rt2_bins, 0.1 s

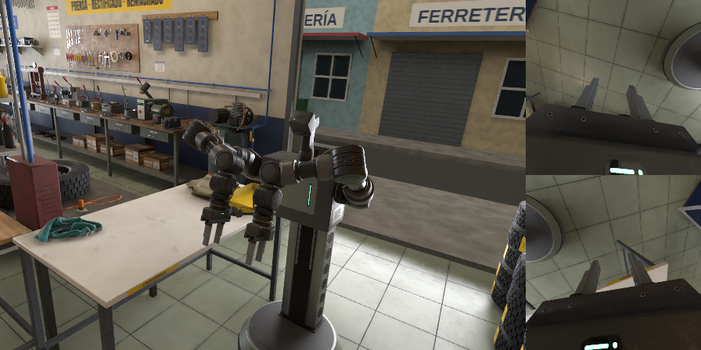R 549 -93 182, 26 0 -97, 97 2 26, 50. L 546 92 181, 26 0 -97, -97 -2 -26, 50. Base. Camera 1329 612 757, -80 -52 -29, -56 83 7

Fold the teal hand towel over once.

0 128 128 128 128 128 128 140 128 128 128 128 128 128 139 146 128 128
